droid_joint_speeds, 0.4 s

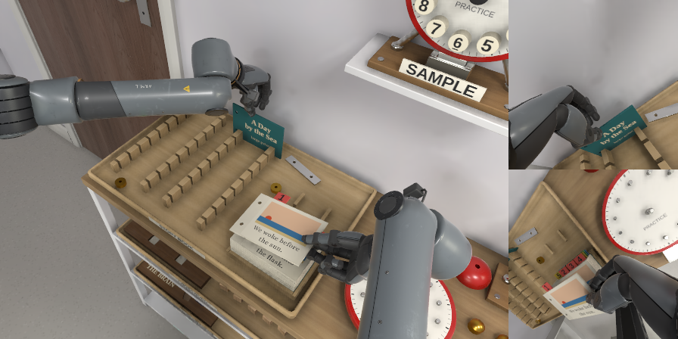R joints 43 51 -37 78 102 -86 94, 592 -184 127, -28 93 -25, 13 -22 -97, 0, tips 16 40 123, 24 54 125, 6 53 123, -13 42 57. L joints 61 26 -54 58 29 -58 55, 791 127 133, 10 2 -99, -99 -11 -10, 13, tips 16 -32 124, 25 -62 125, 6 -61 125, -13 -40 66. Torso joints 639. Base. Camera 252 -340 727, 50 43 -75, 67 -74 2

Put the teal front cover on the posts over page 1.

[-0.01, -0.01, 0.00, -0.03, 0.00, 0.00, -0.01, 1.00, 0.000, 0.000, 0.000, 0.000, 0.000, 0.000, 0.000, 0.000, 0.000, 0.000, 0.000, 0.000, 0.00, 0.00, 0.00, 0.00, 0.00, 0.00, 0.00, 0.87, 0.000, 0.000, 0.000, 0.000, 0.000, 0.000, 0.000, 0.000, 0.000, 0.000, 0.000, 0.000, 0.000, 0.000, 0.000, 0.000]
